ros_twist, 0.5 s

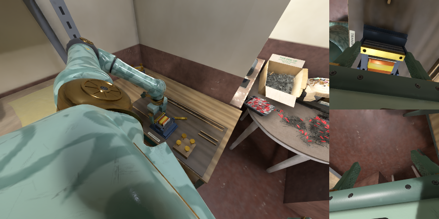R 370 -187 976, 0 -1 -100, 0 100 -1, 110. L 270 456 908, 0 0 -100, 94 34 0, 95. Base. Head 60 48. Camera 85 68 1438, 34 58 -74, 86 -51 0

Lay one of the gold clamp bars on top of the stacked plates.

right_twist: {linear: {x: 0.000, y: 0.000, z: 0.000}, angular: {x: 0.00, y: 0.00, z: 0.00}}
right_gripper: {position: 0.110}
left_twist: {linear: {x: 0.001, y: 0.001, z: -0.002}, angular: {x: 0.00, y: 0.00, z: 0.00}}
left_gripper: {position: 0.110}
cmd_vel: {linear: {x: 0.000, y: 0.000}, angular: {z: 0.000}}
head: {pan: 0.00, tilt: 0.00}
